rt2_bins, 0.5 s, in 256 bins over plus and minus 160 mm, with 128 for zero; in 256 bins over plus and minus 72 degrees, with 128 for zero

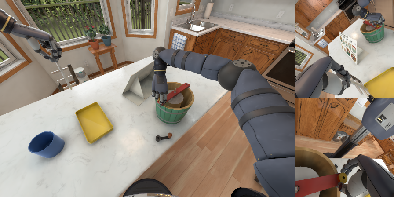R 520 -93 225, 0 -1 -100, -100 2 0, 24, tips 15 27 124, 23 66 125, 7 66 126, -10 40 65, -21 39 58. L 595 392 428, 0 0 -100, -60 80 0, 0, tips 17 -38 123, 24 -51 125, 5 -55 125, -10 -43 56, -22 -42 51. Base. Head -2 48. Camera 129 -2 665, 67 -3 -74, -4 -100 0

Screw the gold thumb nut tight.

0 129 128 128 129 127 43 234 128 131 127 128 126 127 128 126 128 128 128 125 128 128 127 128 128 128 128 128 128 255 128 128 128 128 128 128 128 128 128 128 128 128 128 128 128 128 128 128 128 128
